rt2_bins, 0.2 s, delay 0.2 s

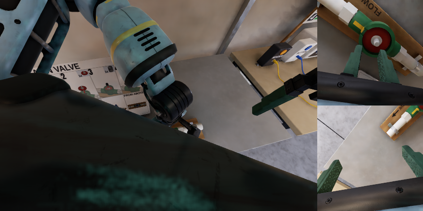R 328 -192 341, -1 0 -100, 0 100 0, 110. L 288 41 121, 1 0 -100, -87 49 -1, 30. Base. Head 22 62. Camera 163 24 535, 44 17 -88, 37 -93 0

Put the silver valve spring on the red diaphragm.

0 128 128 128 128 128 128 0 164 133 129 128 128 128 187 128 128 128 128 128
